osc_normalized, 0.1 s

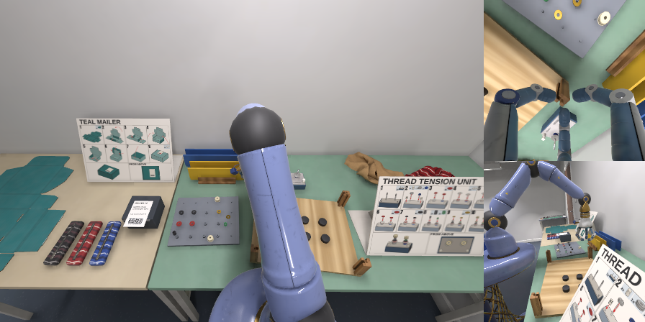R 542 -94 130, -1 -1 -100, 98 -22 0, 28, tips 0 -22 132, 19 11 132, -19 11 132. Base. Camera 18 125 789, 69 -22 -69, -31 -95 0

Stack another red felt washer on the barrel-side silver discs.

[-0.020, 0.139, -0.015, 0.001, 0.008, 0.007, 0.59, 0.000, 0.000, 0.000, 0.000, 0.000, 0.000, 0.000, 0.000, 0.000, 0.000, 0.000, 0.000]
